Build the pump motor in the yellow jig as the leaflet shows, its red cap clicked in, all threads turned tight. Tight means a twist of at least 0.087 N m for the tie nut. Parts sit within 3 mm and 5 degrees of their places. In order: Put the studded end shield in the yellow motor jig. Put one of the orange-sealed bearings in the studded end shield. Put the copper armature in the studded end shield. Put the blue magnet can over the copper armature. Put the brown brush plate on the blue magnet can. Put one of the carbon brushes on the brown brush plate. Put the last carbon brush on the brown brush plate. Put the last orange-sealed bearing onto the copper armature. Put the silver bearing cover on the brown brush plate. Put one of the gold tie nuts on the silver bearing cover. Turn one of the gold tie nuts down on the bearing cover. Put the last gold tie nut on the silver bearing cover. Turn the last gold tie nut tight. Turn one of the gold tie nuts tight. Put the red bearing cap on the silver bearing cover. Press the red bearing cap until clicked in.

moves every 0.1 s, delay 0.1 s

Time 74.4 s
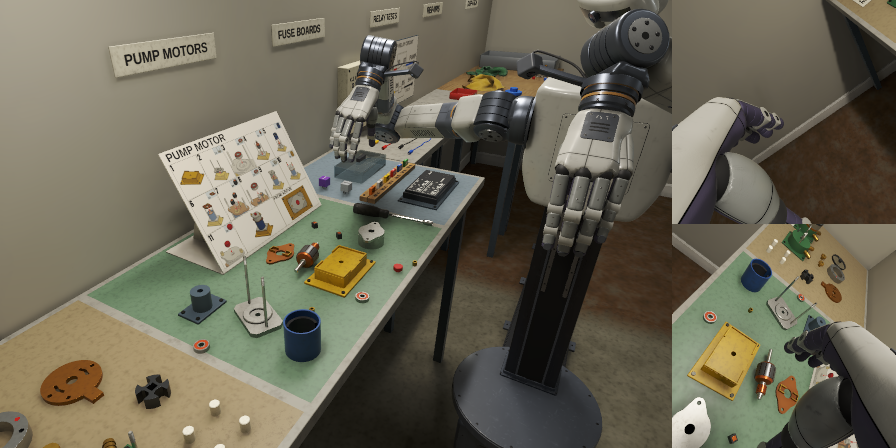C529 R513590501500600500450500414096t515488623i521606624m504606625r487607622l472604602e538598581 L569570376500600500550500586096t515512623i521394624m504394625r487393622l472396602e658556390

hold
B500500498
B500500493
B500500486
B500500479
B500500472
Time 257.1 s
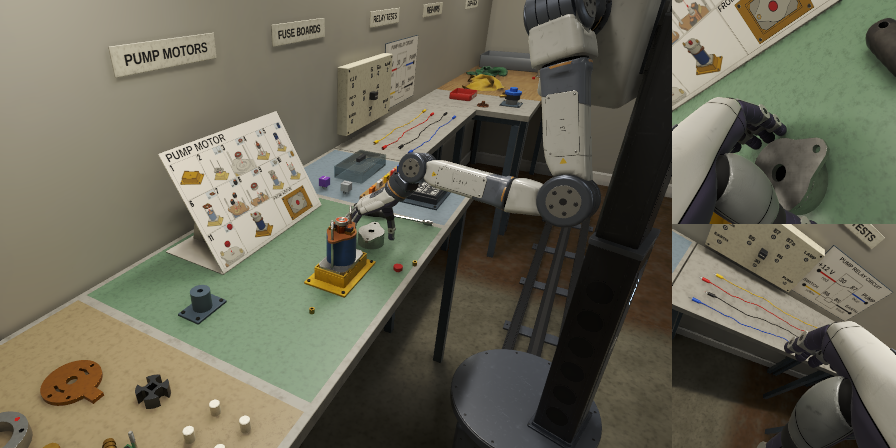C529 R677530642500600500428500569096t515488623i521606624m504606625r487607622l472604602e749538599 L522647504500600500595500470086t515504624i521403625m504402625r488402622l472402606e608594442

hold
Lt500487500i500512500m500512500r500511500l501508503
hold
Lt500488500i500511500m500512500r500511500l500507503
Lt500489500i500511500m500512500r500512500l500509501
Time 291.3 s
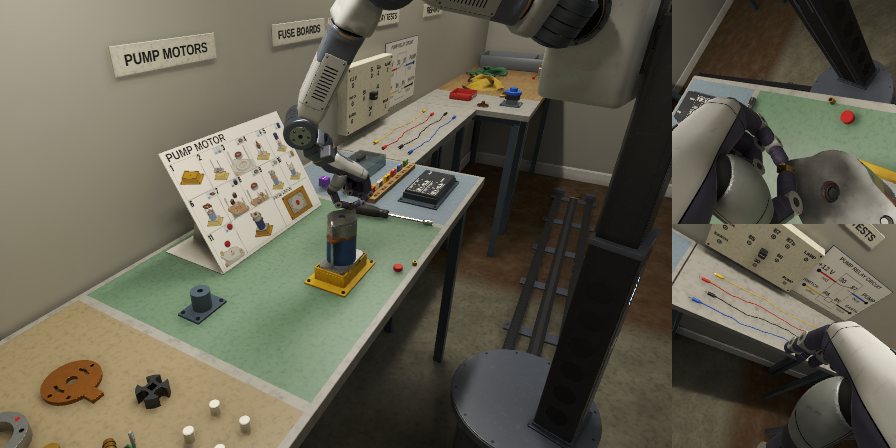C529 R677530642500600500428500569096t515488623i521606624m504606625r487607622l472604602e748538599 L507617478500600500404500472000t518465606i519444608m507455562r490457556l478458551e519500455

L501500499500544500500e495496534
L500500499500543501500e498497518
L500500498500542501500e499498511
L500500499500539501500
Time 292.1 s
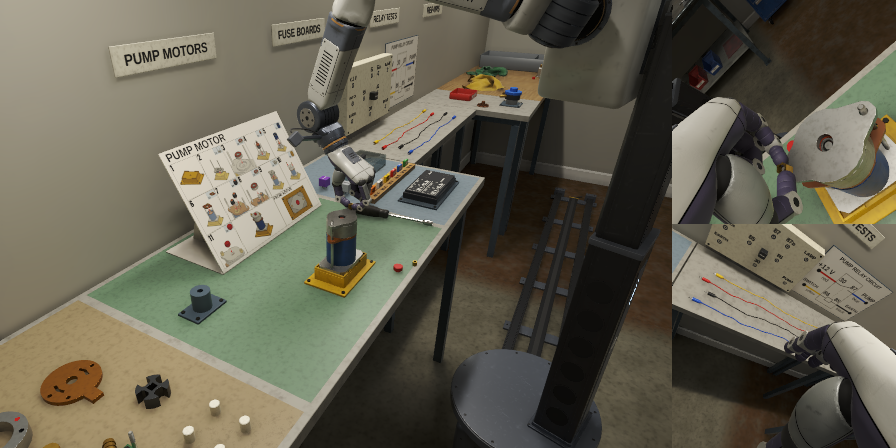C529 R677530642500600500428500569096t515488623i521606624m504606625r487607622l472604602e748538599 L508617478501600500421500561000t518465606i519444608m507455562r490457556l478458551e517497473

hold
Lt500488494i502512492
Lt500495498i501505497
Lt500501500i499499500
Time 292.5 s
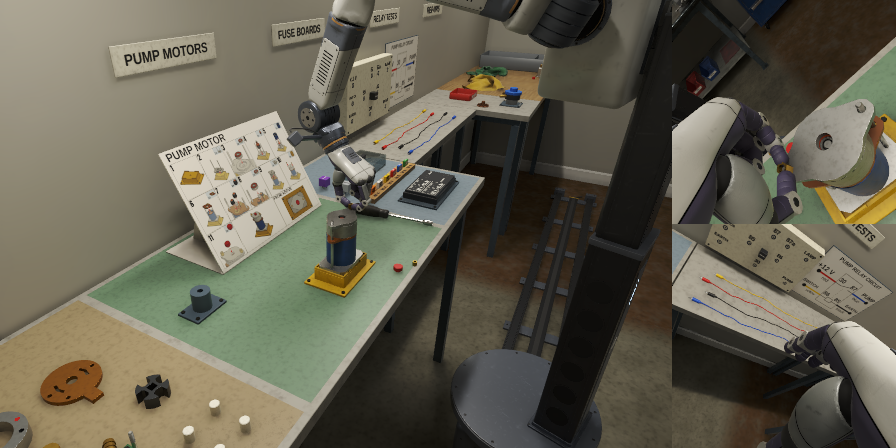C529 R677530642500600500428500569096t515488623i521606624m504606625r487607622l472604602e748538599 L508617478501600500422501562000t518465606i521445608m507455562r490457556l478458551e517497474

Lt501504500i497497500
Lt501506501i499495500
Lt500508501i499491499m500501505r500501502l500500502
Lt499503500m500501506r500502506l501502505
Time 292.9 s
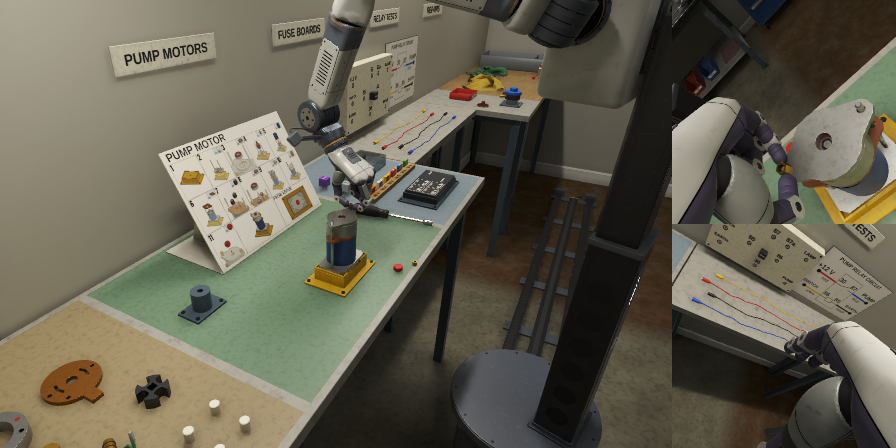C529 R677530642500600500428500569096t515488623i521606624m504606625r487607622l472604602e748538599 L508618478501600500422500562007t518469607i518441608m507455562r490457556l478458551e517497474

Li499496500r500502504l501503506
Lm500500506r500501507l501501503
Lm500500506r500501505l500500502e500501496
L500500500500499500500m500501505r500501505l500500502
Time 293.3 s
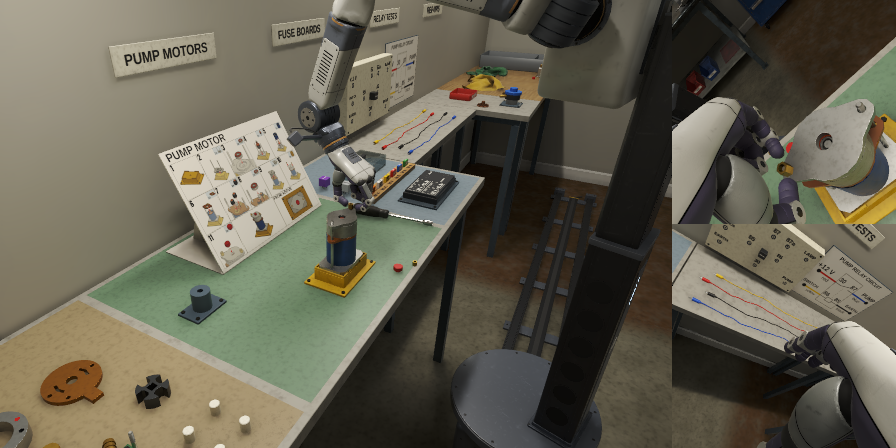C529 R677530642500600500428500569096t515488623i521606624m504606625r487607622l472604602e748538599 L508617478501600500422500562011t517471607i517435608m507456570r490459562l478460556e517497474

L500499500500493500500r500500502
L500499500500484501500r500500501e500500497
L500500500500469501500l501500501
L499501501499456500500
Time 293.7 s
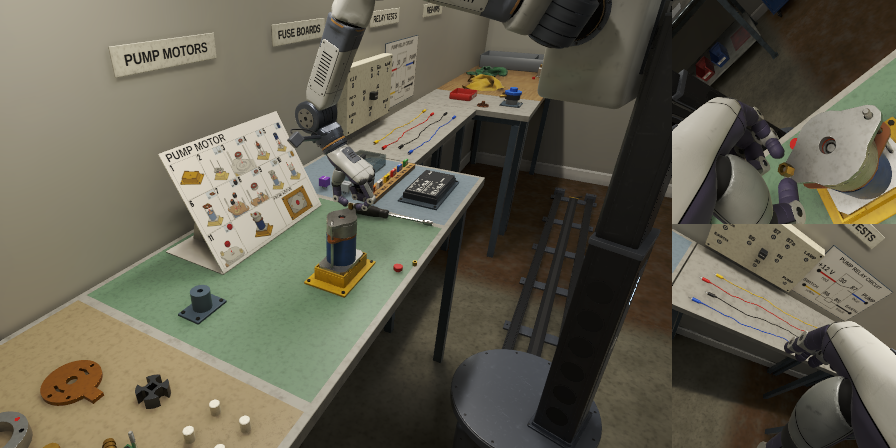C529 R677530642500600500428500569096t515488623i521606624m504606625r487607622l472604602e748538599 L508617478500600500414500551010t517471607i517435608m507457574r490460566l478460558e517497472

L499501501500447499500
L498500500500445500500l500501501
L498500499500444500500e508503459
L498500500500444500500
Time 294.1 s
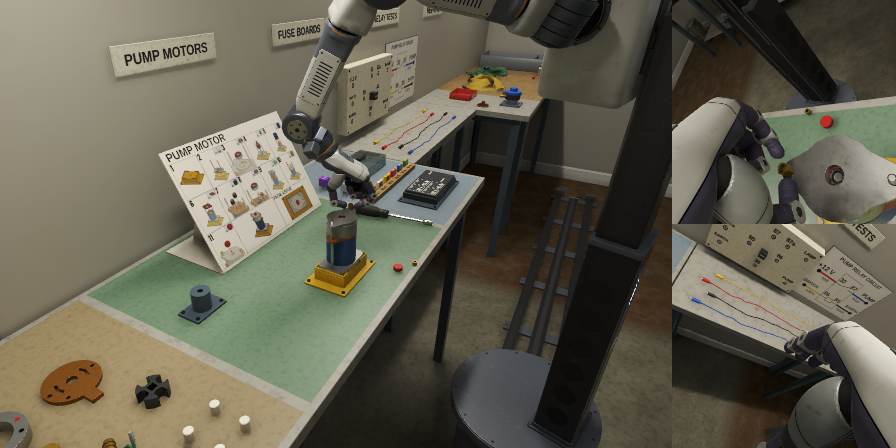C529 R677530642500600500428500569096t515488623i521606624m504606625r487607622l472604602e748538599 L507617478500600499401500487010t517471607i517435608m507457574r490460566l479461559e517500461

L498500500500444500500
L499500500501445501500
L499500499500445501500
L499500499500445500500
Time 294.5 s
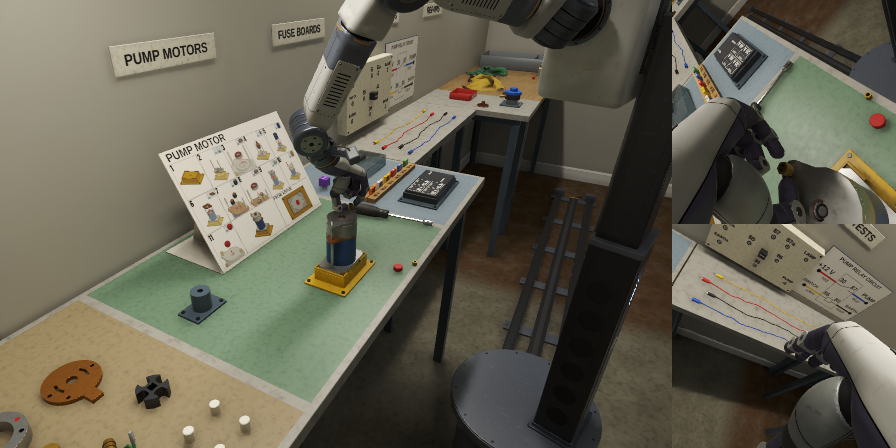C529 R677530642500600500428500569096t515488623i521606624m504606625r487607622l472604602e748538599 L507617478500600500436500424010t517471607i517435608m507457574r490460566l478461559e522500444

L499500499500445500500
L500500499501446500500
L500500499500458501500
L500500499500471501500
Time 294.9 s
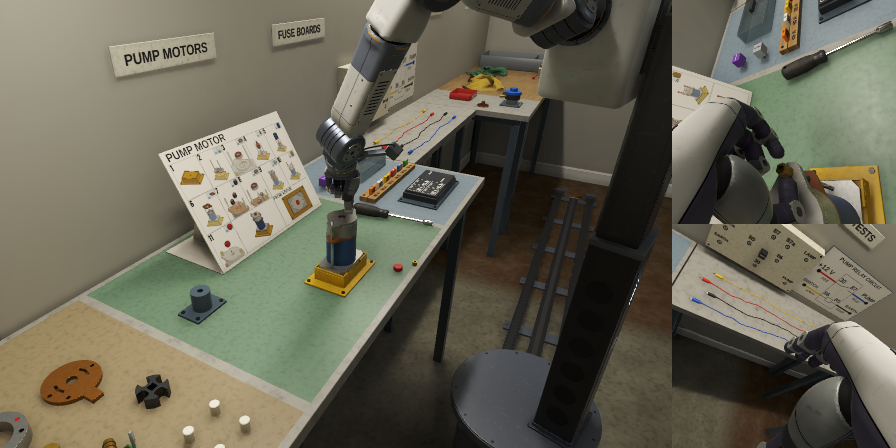C529 R677530642500600500428500569096t515488623i521606624m504606625r487607622l472604602e748538599 L506617478501600500501500400010t517471607i517435608m507457574r490460566l478461559e531499429

L499500499499479501500
L499500500500481500500
L499499500500482500500
L499499499500482500500
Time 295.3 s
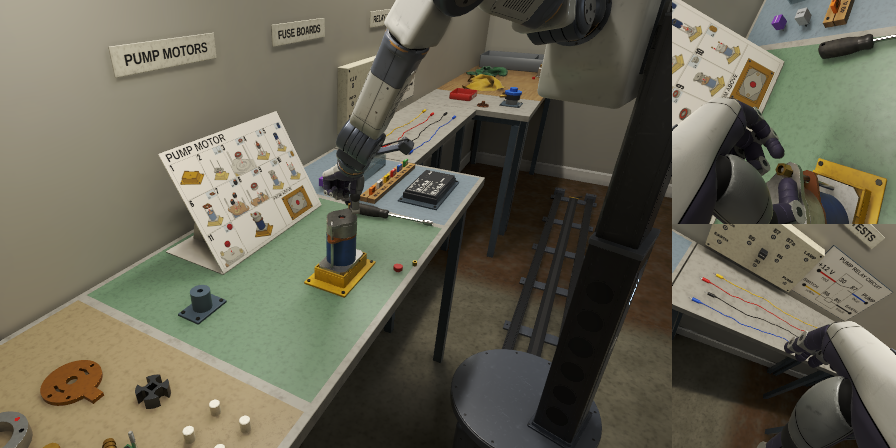C529 R677530642500600500428500569096t515488623i521606624m504606625r487607622l472604602e748538599 L506617478501600500530500405010t517471607i517435608m507457574r490460566l478461559e536499422

L500500499500485501500
L500500499500488500500
L500500500500490500500
L499500500499490500500
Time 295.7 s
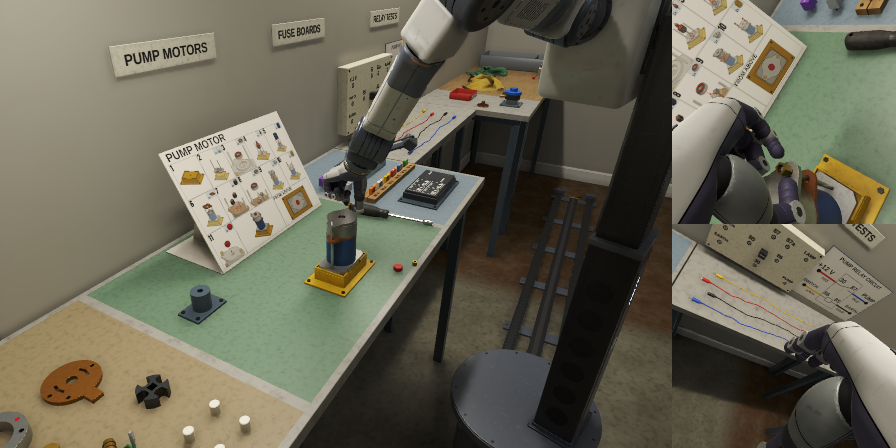C529 R678530642500600500428500569096t515488623i521606624m504606625r487607622l472604602e748538599 L506617477501600500548500412010t517471607i517435608m507457574r490460566l478461559e542503415

L499500501500490500500
L500499501500490500500
L500500500500490500500
L500500500500490501500
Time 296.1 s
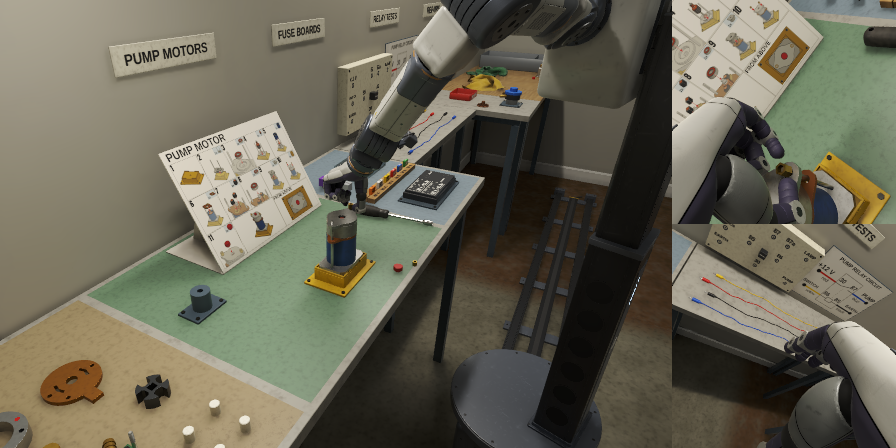C529 R677530642500600500428500569096t515488623i521606624m504606625r487607622l472604602e748538599 L506617477501600500559499419010t517471607i517435608m507457574r490460566l478461559e546508410

L500500500500490501500
L500499500500489500500
L500500499500487500500
L500500499500473500500
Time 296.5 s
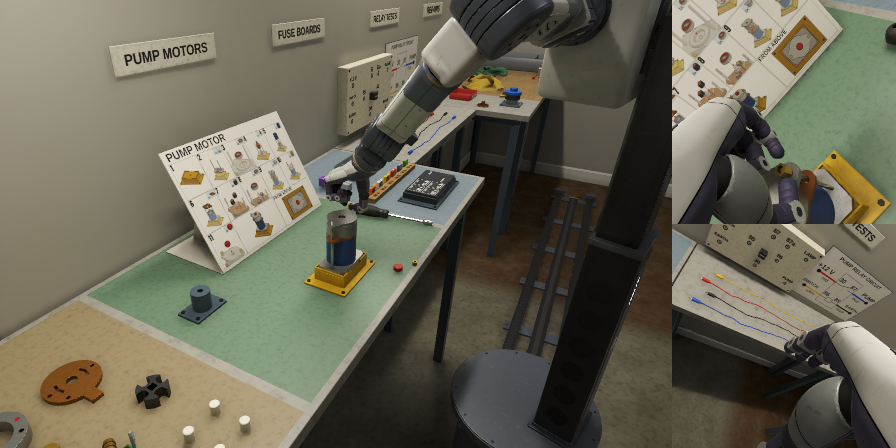C529 R677530642500600500428500569096t515488623i521606624m504606625r487607622l472604602e748538599 L506617477501600500570500428010t517471607i517435608m507457574r490460566l478461559e549511407

L500500499499458500500e497512501
L501499500500447500500
L501500499500445500500
L501500500500444500500
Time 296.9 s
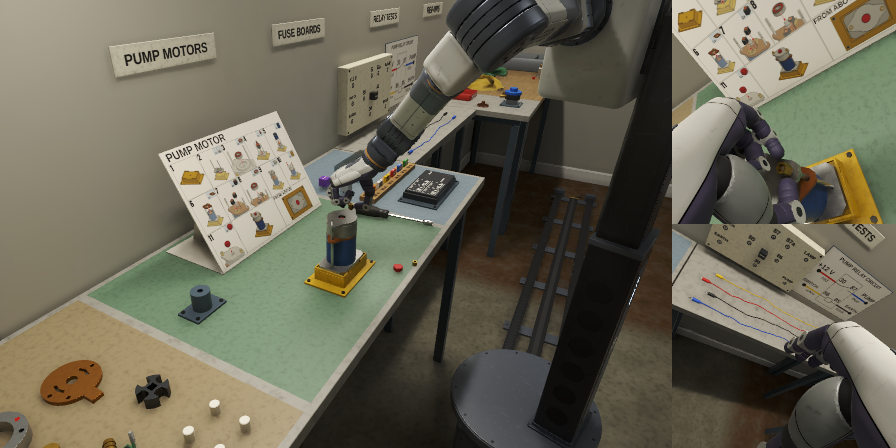C529 R678530642500600500428500569096t515488623i521606624m504606625r487607622l472604602e748538599 L507617477501600500597499474010t517471607i517435608m507457574r490460566l478461559e549515408

L501501500499446500500
L502501500499458500500
L501501500499472500500
L501501499499485499500
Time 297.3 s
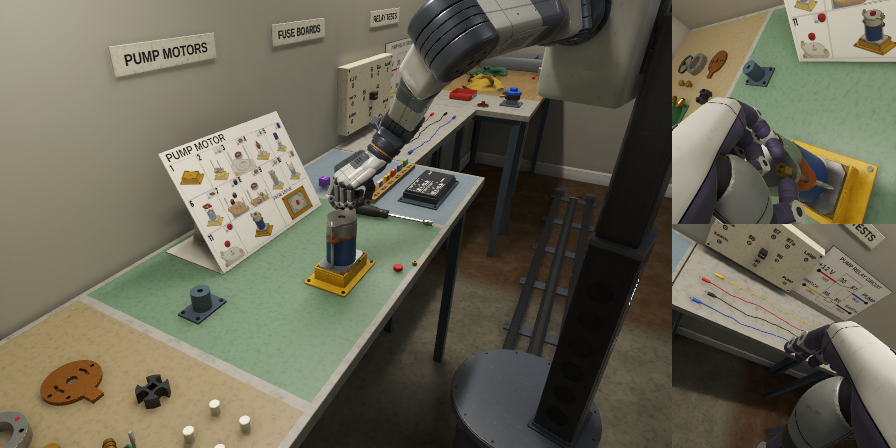C529 R677530642500600500428500569096t515488623i521606624m504606625r487607622l472604602e748538599 L507617477500600501594500535010t517471607i517435608m507457574r490460566l478461559e538520417

hold
hold
hold
hold
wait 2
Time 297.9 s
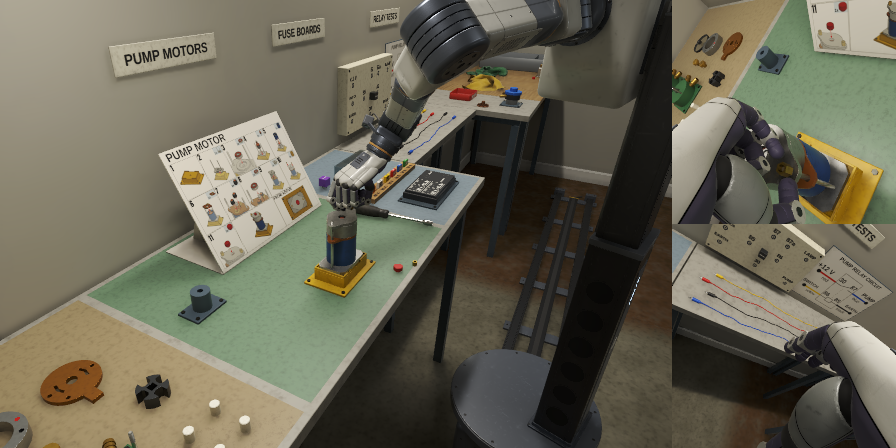C529 R677530642500600500428500569096t515488623i521606624m504606625r487607622l472604602e748538599 L507618476500600500590500544010t517471607i517435608m507457574r490460566l478461559e536521420

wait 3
Le501502499
hold
Le501501500
Le500500500
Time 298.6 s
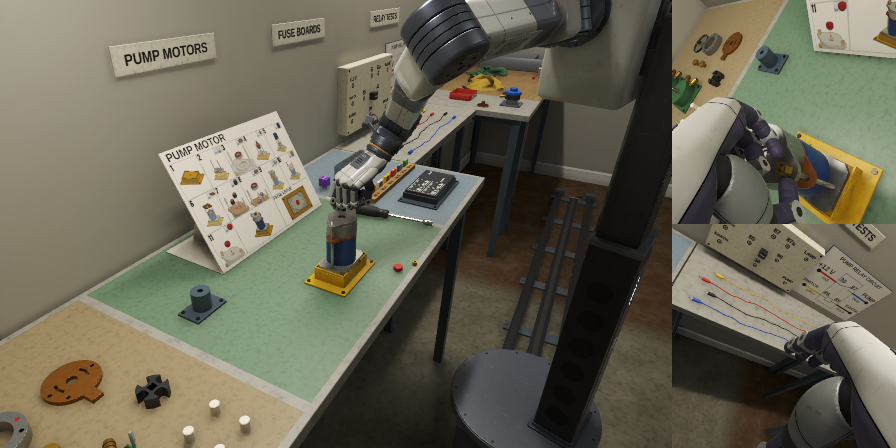C529 R677530642500600500428500569096t515488623i521606624m504606625r487607622l472604602e748539599 L507618476501600500590500544010t517471607i517435608m507457574r490460566l478461559e536522420

Le500500501
Le500501500
Le500500500
Le501500500
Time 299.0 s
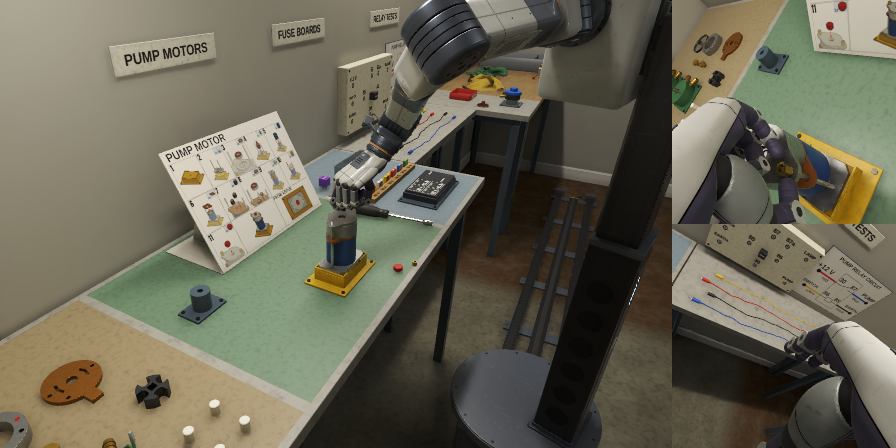C529 R677530642500600500428500569096t515488623i521606624m504606625r487607622l472604602e748538599 L507618476501600500590500544010t517471607i517435608m507457574r490460566l478461559e536522420

Le500500500
Le500501500
Lt500497500i500504500e500500500
L500500501500504500500t500495500i501505500e502498498
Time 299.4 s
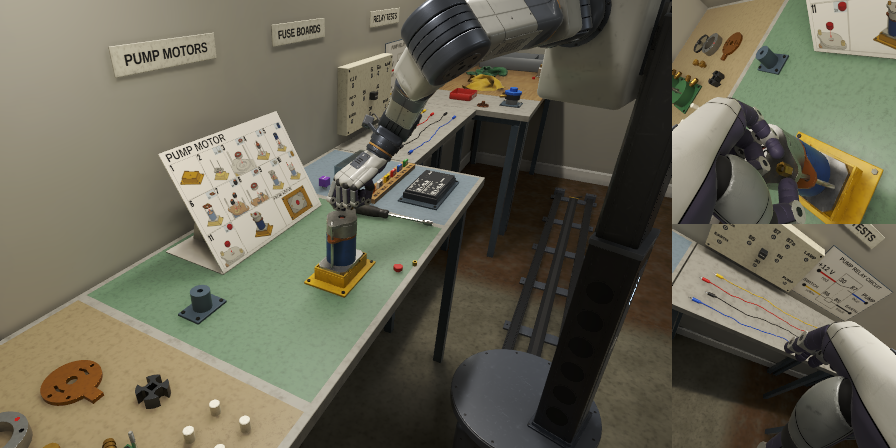C529 R677530642500600500428500569096t515488623i521606624m504606625r487607622l472604602e748538599 L507618476501600500590500544010t517471607i517435608m507457574r490460566l478461559e536522420

L500500501500509500500i501505500e504496495
L500500500500509500500i501506500
Li500505500
Lt500499500i500505500
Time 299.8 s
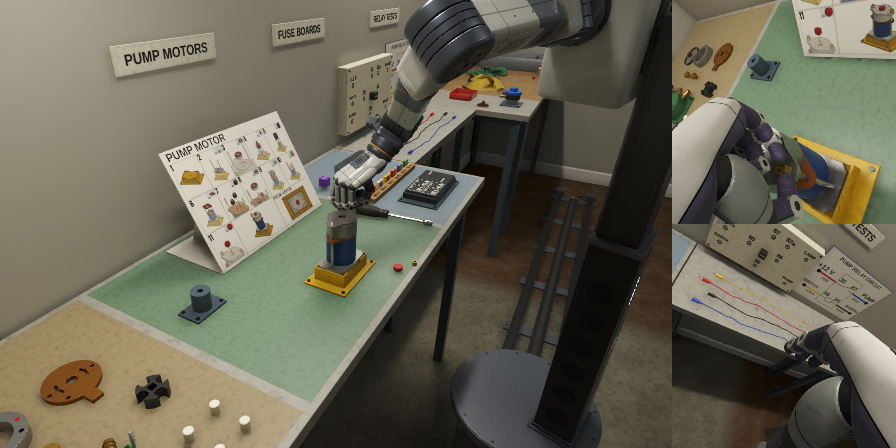C529 R677530642500600500428500569096t515488623i521606624m504606625r487607622l472604602e748538599 L507618477501600500594500535002t517466607i519442608m507457574r490460566l478461559e537521418

L500500500500501500500t500498500i500501500
L500500500500507500500t500500499i500502499
L500500500500514500500t501494496i502507495m500500499r500500498l501500499e508494492
Re500499499 L500500500500525500500t502489493i503513492m500500497r500500497l501500497e505479495
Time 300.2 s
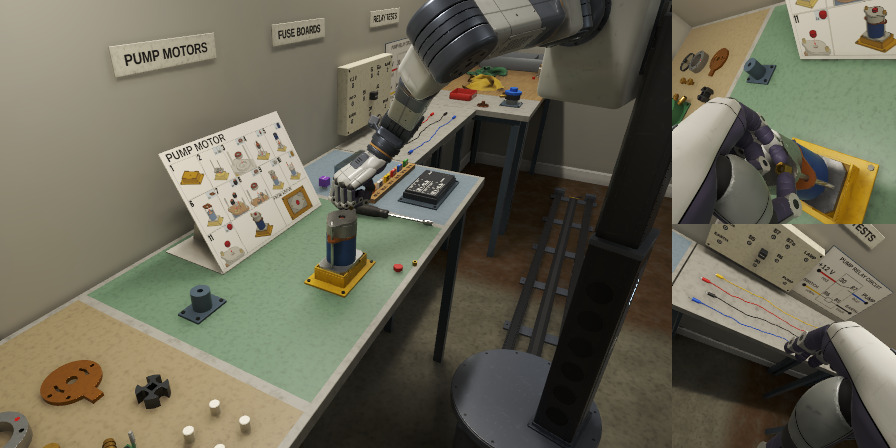C529 R677530642500600500428500569096t515488623i521606624m504606625r487607622l472604602e748538599 L507618477501600500595500530001t517466607i518443609m507457574r490460566l478461559e538521418

L499500500501535500500t502486492i503515490
L499500501500546500500m500500497r500500497
L499500502500558501500t501486493i503515491m500500497r500500497l501499497
L498500503500568501500m500500497
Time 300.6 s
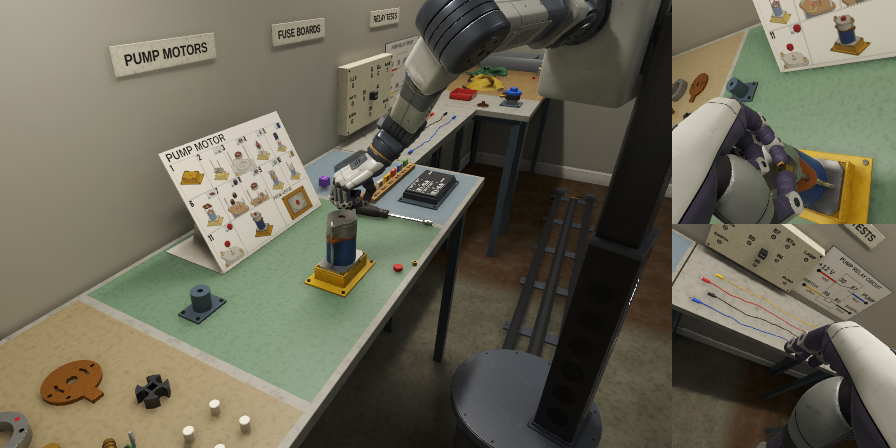C529 R677530642500600500428500569096t515488623i521606624m504606625r487607622l472604602e748538599 L507618476501600501600499509000t518465606i519444608m507457570r490460563l479461556e540517415

L499500504499572500500t501485492m500500497r500500497
L500500503498567500500m500500497r500499497l500500498
L501500502499555499500
L501500502501544499500m500500497r500499497l500500498
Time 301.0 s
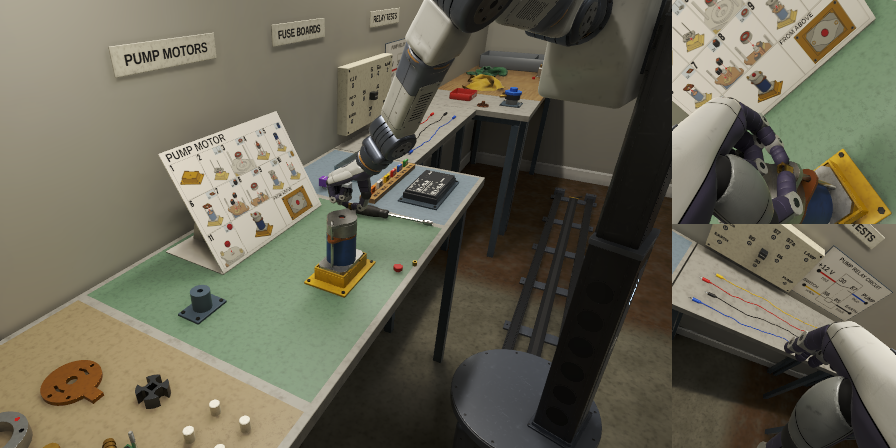C529 R677530642500600500428500569096t515488623i521606624m504606625r487607622l472604602e748538599 L506618477500600500576500435000t518465606i519445608m507457567r490460559l479460553e541504415

L501500501501544500500
L501500501500544500500
L501500501500543500500m500499498r500499499l500499499
L500500501500542499500
